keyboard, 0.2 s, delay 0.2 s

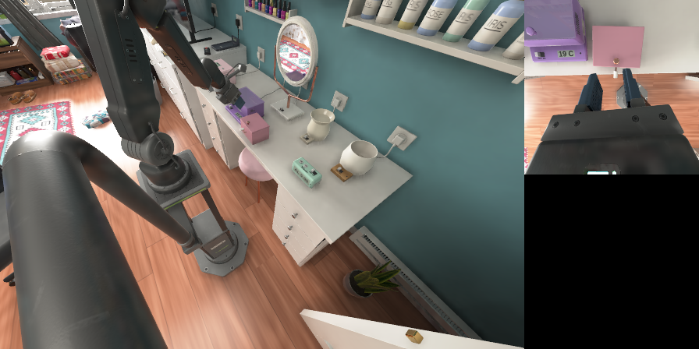R -105 427 696, 43 84 32, 66 -5 -75, 35. Camera 637, 0 81 59, 100 0 0

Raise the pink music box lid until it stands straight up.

> d6 f22 w3 i1 e3 x5
